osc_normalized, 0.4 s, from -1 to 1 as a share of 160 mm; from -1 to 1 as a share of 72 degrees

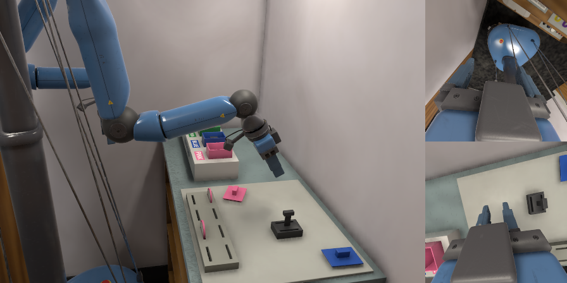R 521 -382 133, 46 -13 -88, -28 -96 -1, 30. L 165 209 64, 0 0 -100, 0 -100 0, 94. Base. Camera -62 -1143 617, 41 82 -40, 90 -44 2

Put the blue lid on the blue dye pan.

[0.047, -0.720, -0.002, -0.011, -0.036, -0.005, 0.37, 0.000, 0.000, 0.000, 0.000, 0.000, 0.000, -1.00, 0.000, 0.000, 0.000]
